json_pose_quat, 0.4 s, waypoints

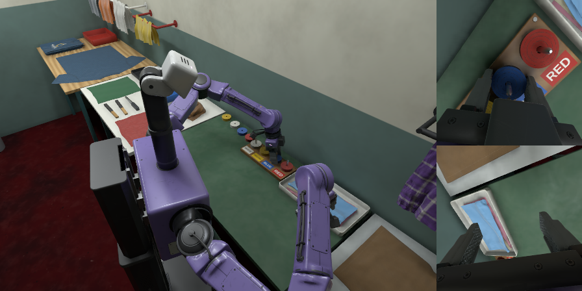R 442 -244 183, 33 9 -94, -94 -9 -34, 93. L 554 171 36, 15 -14 -98, -70 -72 0, 53. Base. Camera -2 -633 887, 25 73 -63, 94 -35 -3
{"right": {"position": [0.442, -0.244, 0.183], "rotation": [0.147, -0.732, 0.659, -0.092], "gripper": 0.093}, "left": {"position": [0.554, 0.171, 0.036], "rotation": [0.038, 0.922, -0.373, 0.099], "gripper": 0.053}, "base": [0.000, 0.000, 0.000]}

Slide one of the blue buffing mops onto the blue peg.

{"left": {"gripper": 0.066}}
